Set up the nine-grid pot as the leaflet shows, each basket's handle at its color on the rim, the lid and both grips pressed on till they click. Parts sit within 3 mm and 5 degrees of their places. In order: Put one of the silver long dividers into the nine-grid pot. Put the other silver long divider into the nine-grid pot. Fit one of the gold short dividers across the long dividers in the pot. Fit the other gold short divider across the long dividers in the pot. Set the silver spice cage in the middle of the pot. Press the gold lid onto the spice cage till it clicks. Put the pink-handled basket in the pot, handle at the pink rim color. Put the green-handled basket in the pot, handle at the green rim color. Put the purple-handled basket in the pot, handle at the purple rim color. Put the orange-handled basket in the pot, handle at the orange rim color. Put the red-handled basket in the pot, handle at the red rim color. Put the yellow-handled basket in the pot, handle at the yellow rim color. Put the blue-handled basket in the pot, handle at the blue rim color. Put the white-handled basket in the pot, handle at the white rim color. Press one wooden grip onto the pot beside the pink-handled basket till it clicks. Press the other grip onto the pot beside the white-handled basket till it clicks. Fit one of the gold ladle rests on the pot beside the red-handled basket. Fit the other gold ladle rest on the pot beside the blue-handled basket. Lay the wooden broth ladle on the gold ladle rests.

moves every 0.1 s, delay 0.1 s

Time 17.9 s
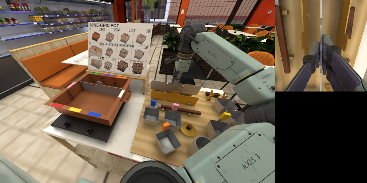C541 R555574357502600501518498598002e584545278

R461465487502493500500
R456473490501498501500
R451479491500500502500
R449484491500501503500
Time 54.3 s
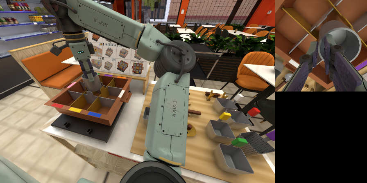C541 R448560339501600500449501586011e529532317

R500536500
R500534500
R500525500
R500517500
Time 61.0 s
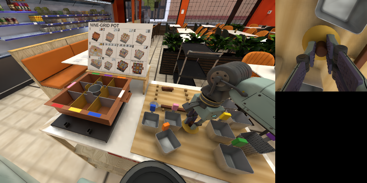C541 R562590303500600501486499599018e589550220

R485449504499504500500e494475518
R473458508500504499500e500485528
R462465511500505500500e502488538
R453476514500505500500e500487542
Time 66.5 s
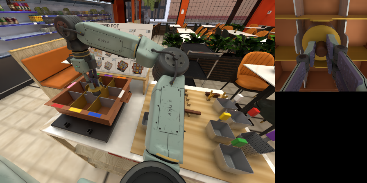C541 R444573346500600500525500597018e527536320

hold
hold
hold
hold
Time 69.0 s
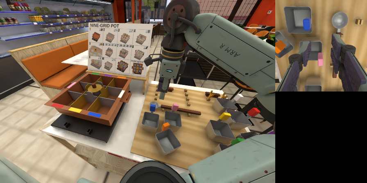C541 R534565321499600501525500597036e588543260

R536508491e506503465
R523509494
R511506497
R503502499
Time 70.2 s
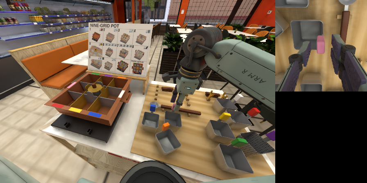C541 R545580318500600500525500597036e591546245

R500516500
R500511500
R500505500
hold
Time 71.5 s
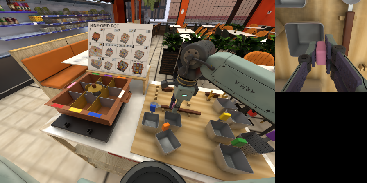C541 R545586318500600500525500597013e593549245

hold
hold
R500490500
R500478500
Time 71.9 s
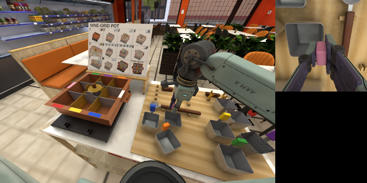C541 R545585318500600500525500597013e592549245

R499466500500499500500
R497458500500498500500
R492452502500496500500
R486450504499493500500
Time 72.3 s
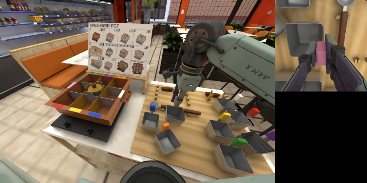C541 R544569318500600501523499597013e589541248

R478451507500489500500e483472522
R471457509500487500500
R462468511500485500500
R454478513500484501500
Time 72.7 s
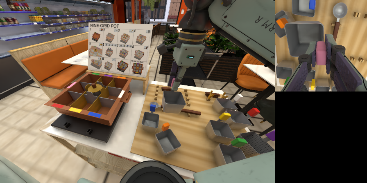C541 R533549321499600500506500600013e581530260

R449487514501483501500
R447494514501483501500e480494542
R447498514501484502500e480501546
R447500515501484502500e477503546
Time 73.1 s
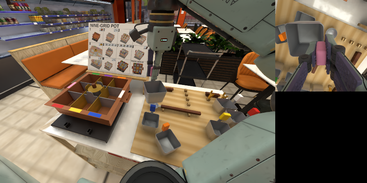C541 R511544327499600500480499598013e571526278

R448499515502484502500e473502544
R447498515502484503500e469502543
R447497515502484503500e465502540
R448497515502484502500e462502537
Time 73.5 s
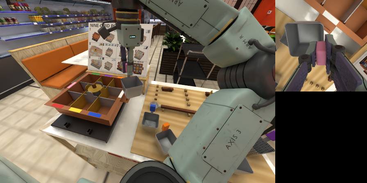C541 R487543333495600501457497590013e557527297

R447496515502484502500e458502535
R448497515502484502500e456502530
R448497515502484501500e455502525
R447497515503484501500e452502523
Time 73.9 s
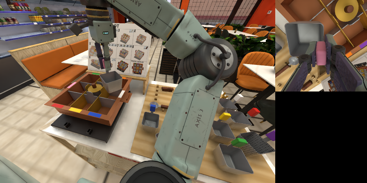C541 R464542340493600502436494577013e537527311

R447497514503485502500e453503518
R448498515503485502500e453503513
R448500516503485502500
R448502515503485502500
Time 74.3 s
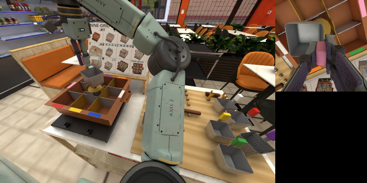C541 R441540346491600503420491559013e515528317

R448506515503484500500
R452511515502484498500
R461520512500483495500
R474528509499485493500e463510499
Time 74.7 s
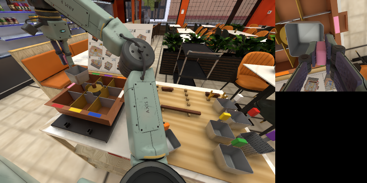C541 R419544352492600503408492538013e491531318

R488529506499490494500e484509502
R497526503499495496500
R501515501499498498500
R501505501
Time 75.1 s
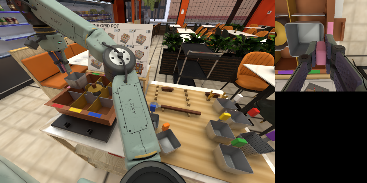C541 R414556353500600500403500525013e487535319

hold
hold
R500509500
R500520500
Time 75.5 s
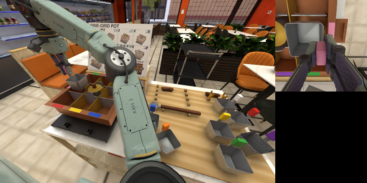C541 R414558354500600500403500525013e488535320

R501530500
R501534500
R500529500
R500521500
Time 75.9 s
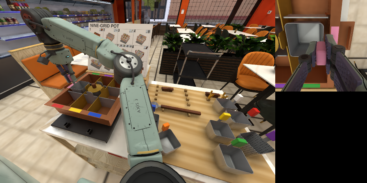C541 R414571354500600500403500525013e493541324

R500513500
R500507500500500500511
R500503500
R500501500
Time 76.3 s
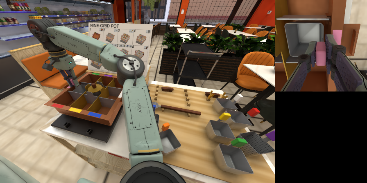C541 R414575354500600500403500525021e495543325

hold
hold
hold
R500489500
R500478500
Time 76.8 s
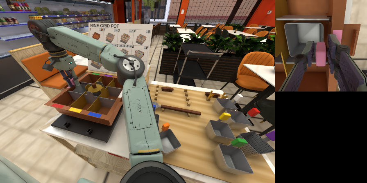C541 R414574354500600500403500525024e494542325

R502470498
R507469497500502500512
R523471491500507500500
R539477483500511500500
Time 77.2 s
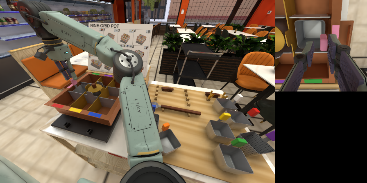C541 R418561352500600500405500530030e496536322

R548486479500513500500
R551495478500514500500
R551500478499514500500
R551501478499514500500
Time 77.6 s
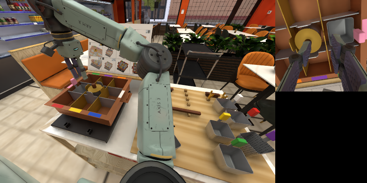C541 R440557342499600501413499549036e520532319

R551501479499514499500
R552502478499513499500
R552503478499513499500e551500477
R553504478498513499500e550502474
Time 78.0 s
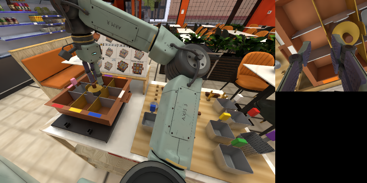C541 R462557333499600501424499565036e543532311

R552503477498513500500
R551503478499513500500
R552504478499514499500
R552504478499514499500
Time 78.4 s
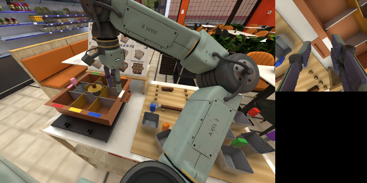C541 R485559323499600501439499579036e564535298

R551503478499513499500
R552503478499513499500
R552504477499513500500e535509449
R552504478499513500500e531503437
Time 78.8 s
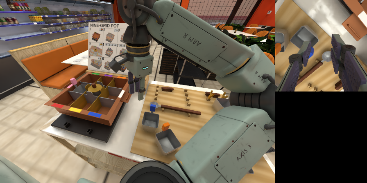C541 R507560314499600501456499590036e581541280

R551503478499513499500e524500432
R552503478499514499500e518500428
R551503478500513499500e512502430
R551503478500513499500e504501429
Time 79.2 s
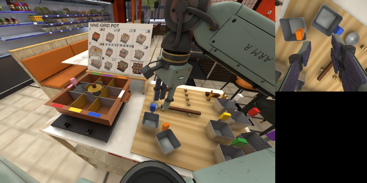C541 R530562304500600501474499597036e589542250

R552504478499513500500e496498428
R551504478499513500500e492501436
R551503478500514499500e488501442
R550503479500513499500e484500449
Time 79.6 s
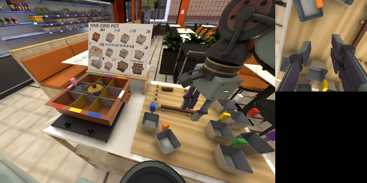C541 R552563294499600500494500600036e586543221

R551503479500513499500e482500454
R551504478500513499500e484502463
R551505479500513499500e485502469
R550506480500513499500e489504476
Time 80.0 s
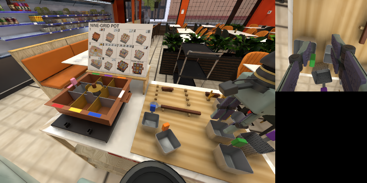C541 R575565285499600500514500599036e579544203

R538508484500510499500e494506485
R525509490499506499500e493501489
R513506496499503499500e494497494
hold
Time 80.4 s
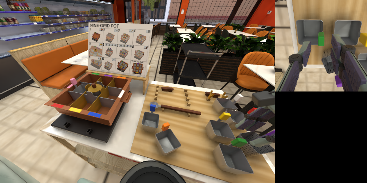C541 R587568279500600500525500597036e576544198

R500500500
hold
R500502500
R500508501
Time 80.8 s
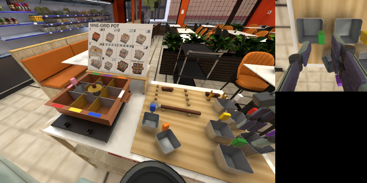C541 R587568279500600500525500597036e576544198

R500516501
R500523500e496503492
R500526500501500500500e491497489
R500525500e494501491
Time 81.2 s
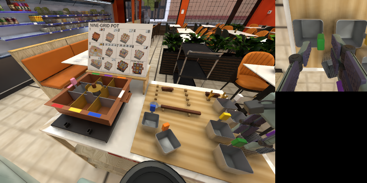C541 R587578280500600500525500597036e575546195

R500522500e499507495
R500517500
R500511500
R500505500
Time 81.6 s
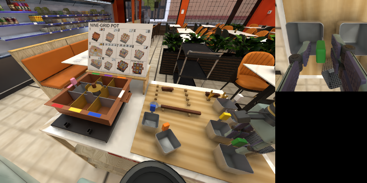C541 R587585280500600500525500597036e575548193

hold
hold
R500500500500500500464
hold
hold
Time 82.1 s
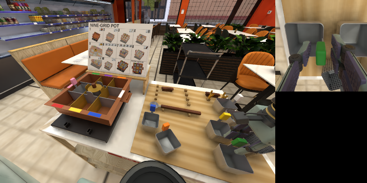C541 R587586280500600500525500597033e575548193

hold
hold
hold
hold
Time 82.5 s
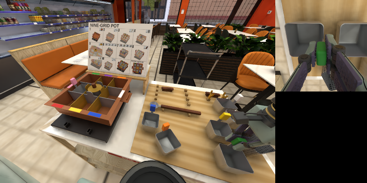C541 R587586280500600500525500597014e575549193

hold
hold
hold
R500490500
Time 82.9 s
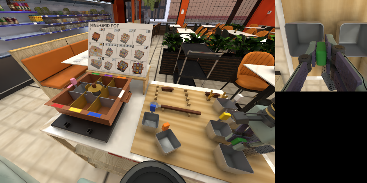C541 R587586280500600500525500597013e575549193

R499479500
R494470504
R488465508501500501500e508494515
R478464515502500501500e514497522
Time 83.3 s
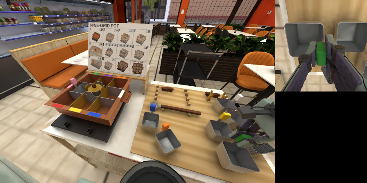C541 R585576281500600501525499597013e576545197

R470467521502499501500e514494527
R464469525502499501500e515493533
R462473526503499502500e517497537
R460477527e517497541
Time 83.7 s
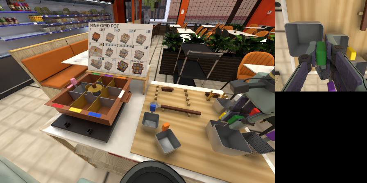C541 R571561290499600504524496597013e583543211

R460481527502500501500e517499547
R458483527502500501500e512496548
R457485528e507493549
R458488528501500501500e500487545
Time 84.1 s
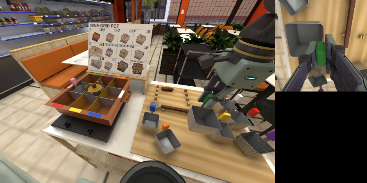C541 R553553302498600507523494597013e587540232

R457491529e495483542
R456493529
R456494529
R456496528500501501500e485482540
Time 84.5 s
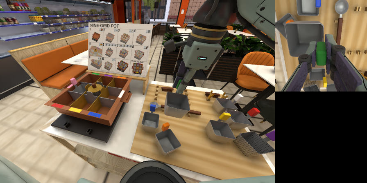C541 R534549315497600507523494597013e582530250

R456497528e485488546
R455498530499500501500e482492551
R455498530e479497554
R456498529500500500500e477501554
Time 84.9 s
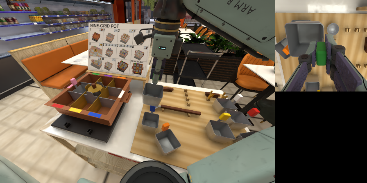C541 R514547327497600505524496597013e574526272

R456498529500501500500e474502553
R456498530e470503550
R456498530e467504546
R455498530501500501500e464504542
